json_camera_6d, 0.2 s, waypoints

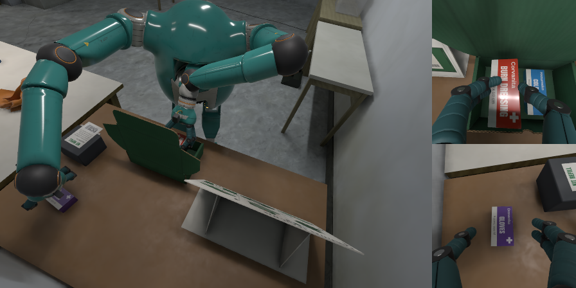R -506 139 607, -54 27 79, 49 -67 56, 95, tips 0 -57 146, 12 55 147, -12 56 147. L -142 3 722, -27 90 34, -93 -34 16, 36, tips 0 32 146, 12 -12 144, -12 -30 147. Base. Camera 702, 9 -61 -78
{"right": {"position": [-0.506, 0.139, 0.607], "rotation": [-0.680, -0.695, -0.232, 0.490, -0.667, 0.561], "gripper": 0.095, "thumb": [0.000, -0.057, 0.146], "index": [0.012, 0.055, 0.147], "middle": [-0.012, 0.056, 0.147]}, "left": {"position": [-0.142, 0.003, 0.722], "rotation": [-0.256, 0.269, -0.928, -0.927, -0.340, 0.157], "gripper": 0.036, "thumb": [0.000, 0.032, 0.146], "index": [0.012, -0.012, 0.144], "middle": [-0.012, -0.030, 0.147]}, "base": [0.000, 0.000, 0.000]}

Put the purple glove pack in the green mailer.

{"right": {"position": [-0.512, 0.152, 0.616], "rotation": [-0.669, -0.711, -0.218, 0.503, -0.649, 0.572], "gripper": 0.095, "thumb": [0.000, -0.057, 0.145], "index": [0.012, 0.055, 0.147], "middle": [-0.012, 0.056, 0.147]}, "left": {"position": [-0.141, 0.004, 0.722], "rotation": [-0.251, 0.271, -0.929, -0.929, -0.337, 0.152], "gripper": 0.020, "thumb": [0.000, 0.019, 0.142], "index": [0.012, -0.012, 0.144], "middle": [-0.012, -0.008, 0.141]}, "base": [0.000, 0.000, 0.000]}
